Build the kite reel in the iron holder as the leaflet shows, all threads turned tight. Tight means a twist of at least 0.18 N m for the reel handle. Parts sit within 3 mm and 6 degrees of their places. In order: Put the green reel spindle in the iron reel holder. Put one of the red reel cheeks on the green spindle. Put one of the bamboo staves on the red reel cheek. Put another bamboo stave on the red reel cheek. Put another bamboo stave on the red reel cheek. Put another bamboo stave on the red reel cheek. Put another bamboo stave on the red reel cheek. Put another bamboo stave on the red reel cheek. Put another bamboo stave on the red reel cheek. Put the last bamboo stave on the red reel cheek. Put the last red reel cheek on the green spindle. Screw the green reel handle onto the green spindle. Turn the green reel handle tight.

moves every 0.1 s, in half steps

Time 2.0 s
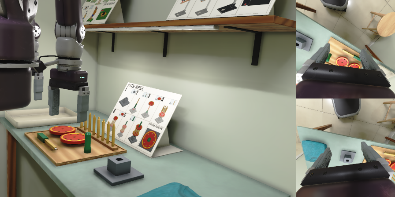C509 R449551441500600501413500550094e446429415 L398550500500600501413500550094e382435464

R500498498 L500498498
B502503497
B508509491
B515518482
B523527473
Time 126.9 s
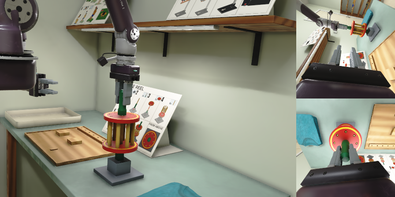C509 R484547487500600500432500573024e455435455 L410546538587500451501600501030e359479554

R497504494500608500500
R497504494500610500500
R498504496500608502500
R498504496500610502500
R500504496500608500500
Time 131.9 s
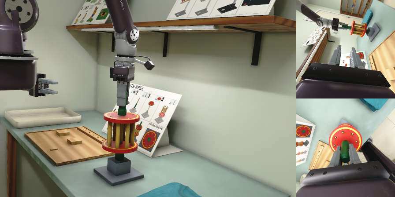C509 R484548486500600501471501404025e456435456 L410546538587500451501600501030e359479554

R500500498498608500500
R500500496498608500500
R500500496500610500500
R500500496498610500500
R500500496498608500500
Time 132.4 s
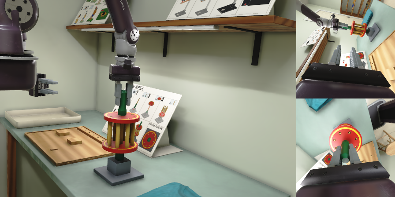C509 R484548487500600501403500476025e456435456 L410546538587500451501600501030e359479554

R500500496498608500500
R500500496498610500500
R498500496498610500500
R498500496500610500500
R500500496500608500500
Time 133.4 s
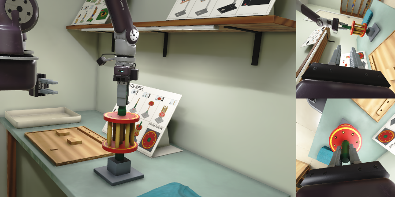C509 R484548486501600500525499597025e455434456 L410546538587500451501600501030e359479554

R500500498500610502500
R500500498500610500500
R498500496500610500500
R498500496500610500500
R500500498500608500500
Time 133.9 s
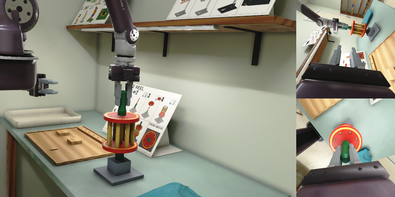C509 R484548486501600501596499527025e456434456 L410546538587500451501600501030e359479554

R500500498500608500500
R500500496500610500500
R500500496500602500500
R500500496500564500500
hold
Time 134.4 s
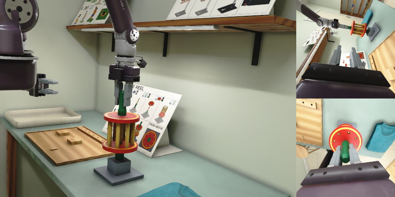C509 R484548486501600501587500450025e456434456 L410546538587500451501600501030e359479554

hold
hold
R500500498498454502510
R500500498500408502509e498506500
R500500498500392500500
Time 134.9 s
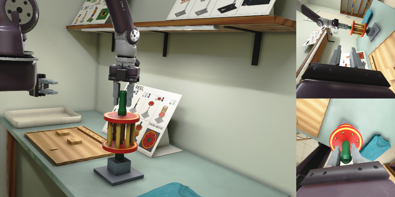C509 R484549486500600500600500492034e456435456 L410546538587500451501600501030e359479554

R500498496500392500500
R500498496500392500500
R500498498500392502500
R500498498500390502500
R500500498502392500500
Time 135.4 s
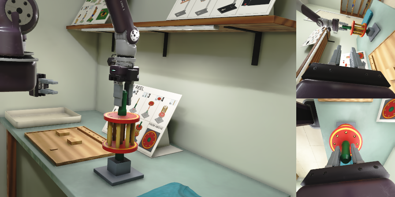C509 R484548486500600500557500582034e456435456 L410546538587500451501600501030e359479554

R500500496502392500500
R500498496500392500500
R500498496500392502500
R500498498500390502500
R500498498500392500500
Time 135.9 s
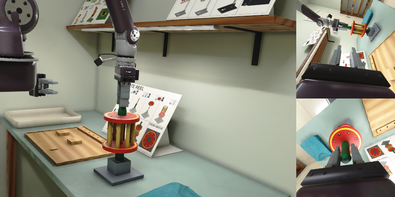C509 R484548486500600500459500591034e456435456 L410546538587500451501600501030e359479554

R500498498500392500500
R500500498500392500500
R500500496500390500500
R500498496500390500500
R500498498500392500500
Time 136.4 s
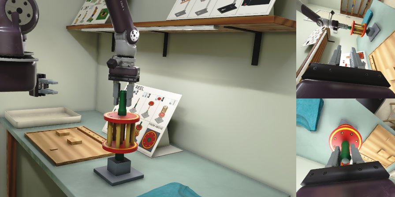C509 R484548486500600500401500511034e456435456 L410546538587500451501600501030e359479554

R500498498500392500500
R500498496500390502500
R500498496502390502500
R500498498502392500500
R500498498500390500500
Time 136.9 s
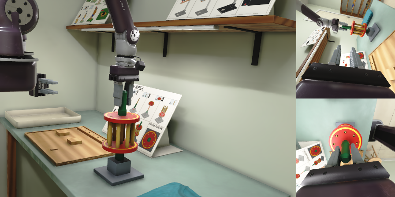C509 R484548486500600500440500420034e456435456 L410546538587500451501600501030e359479554

R500500496500390500500
R500500496502392500500
R500498498502392500500
R500498498500392500500
R500498496500406500466
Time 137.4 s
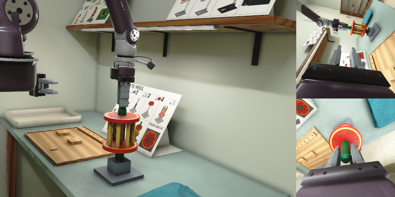C509 R484548486500600500537500407034e456435456 L410546538587500451501600501030e359479554

R500498496500482500500
R500500498500564500500
R500500498500602500500
R500500496500610500500
R500500496500610500500
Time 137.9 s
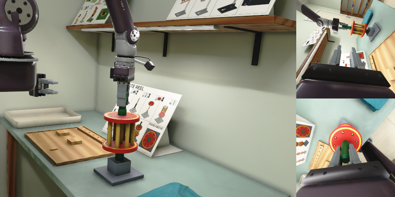C509 R484548486500600501472500404025e456435456 L410546538587500451501600501030e359479554

R500500496500610500500
R500500498500610500500
R500500498498610500500
R500500496498608500500
R498500496500608500500
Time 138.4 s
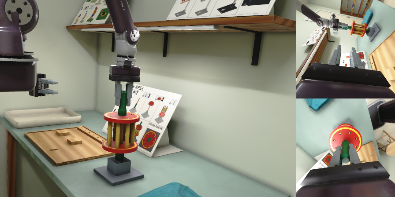C509 R484548487500600501403500476025e456435456 L410546538587500451501600501030e359479554

R498500496498608500500
R500500496498608500500
R500500496498610500500
R500500496500610500500
R498500496500610500500
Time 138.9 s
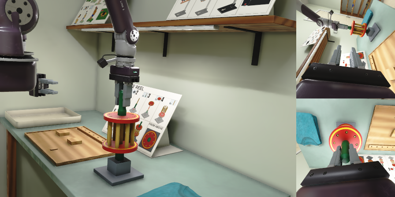C509 R484548486501600500430500571025e456435456 L410546538587500451501600501030e359479554

R500500496500608500500
R500500496500608502500
R500500496500610502500
R498500498500610500500
R498500498500610500500
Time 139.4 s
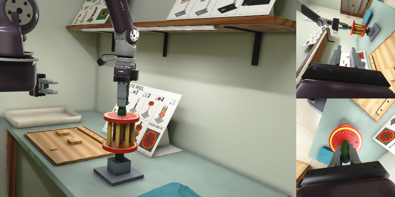C509 R484548487501600500526500597025e456435456 L410546538587500451501600501030e359479554

R500500496500608500500
R500500496500608502500
R500500496500610500500
R498500498500608500500
R498500498500608500500
